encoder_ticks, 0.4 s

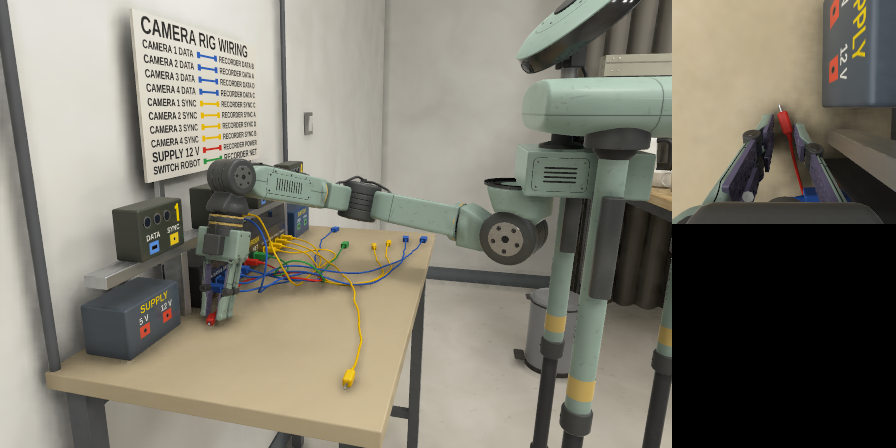R joints 22 94 -76 86 97 -89 -25, 763 262 25, 4 28 -96, 100 -1 4, 26. Torso joints 579. Base. Camera 336 999 381, 25 -94 -23, -97 -26 0
2301,3112,1187,3026,3154,1035,1765,26,579,0,0,2048

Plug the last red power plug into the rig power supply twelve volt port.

2294,3109,1186,3007,3173,1025,1759,19,582,0,0,2048
